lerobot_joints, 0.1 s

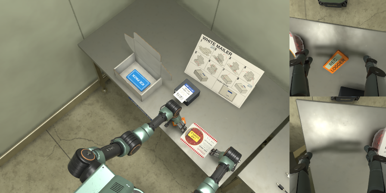R joints 42 -4 40 2 -79 -89, 630 -177 831, 5 8 -99, -3 100 8, 126, tips 0 -75 145, 12 74 146, -12 80 143. L joints 39 -5 44 1 -82 -86, 618 173 831, 3 -9 -100, -3 100 -9, 126, tips 0 76 145, 12 -79 144, -12 -74 147. Torso joints 808. Base. Camera 91 -172 2672, 26 30 -92, 69 -72 -4
{"right_j1.pos": 42.0, "right_j2.pos": -4.0, "right_j3.pos": 40.2, "right_j4.pos": 1.8, "right_j5.pos": -78.7, "right_j6.pos": -89.5, "right_grip.pos": 100, "right_thumb_x.pos": 0.0, "right_thumb_y.pos": -74.8, "right_thumb_z.pos": 145.1, "right_index_x.pos": 11.5, "right_index_y.pos": 74.1, "right_index_z.pos": 146.2, "right_middle_x.pos": -11.5, "right_middle_y.pos": 80.4, "right_middle_z.pos": 143.4, "left_j1.pos": 39.4, "left_j2.pos": -4.5, "left_j3.pos": 44.4, "left_j4.pos": 1.3, "left_j5.pos": -81.7, "left_j6.pos": -85.6, "left_grip.pos": 100, "left_thumb_x.pos": 0.0, "left_thumb_y.pos": 75.6, "left_thumb_z.pos": 145.1, "left_index_x.pos": 11.5, "left_index_y.pos": -79.4, "left_index_z.pos": 144.2, "left_middle_x.pos": -11.5, "left_middle_y.pos": -73.9, "left_middle_z.pos": 146.7, "t1.pos": 807.8, "forward.pos": 0.0, "left.pos": 0.0, "turn_left.pos": 0.0}

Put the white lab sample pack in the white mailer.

{"right_j1.pos": 41.2, "right_j2.pos": -4.5, "right_j3.pos": 41.7, "right_j4.pos": 1.4, "right_j5.pos": -80.6, "right_j6.pos": -87.5, "right_grip.pos": 100, "right_thumb_x.pos": 0.0, "right_thumb_y.pos": -75.1, "right_thumb_z.pos": 144.9, "right_index_x.pos": 11.5, "right_index_y.pos": 75.0, "right_index_z.pos": 146.0, "right_middle_x.pos": -11.5, "right_middle_y.pos": 82.9, "right_middle_z.pos": 142.4, "left_j1.pos": 41.1, "left_j2.pos": -5.0, "left_j3.pos": 41.5, "left_j4.pos": 1.2, "left_j5.pos": -80.0, "left_j6.pos": -86.6, "left_grip.pos": 100, "left_thumb_x.pos": 0.0, "left_thumb_y.pos": 75.5, "left_thumb_z.pos": 145.2, "left_index_x.pos": 11.5, "left_index_y.pos": -82.1, "left_index_z.pos": 142.6, "left_middle_x.pos": -11.5, "left_middle_y.pos": -74.0, "left_middle_z.pos": 146.6, "t1.pos": 807.8, "forward.pos": 0.0, "left.pos": 0.2, "turn_left.pos": 0.0}
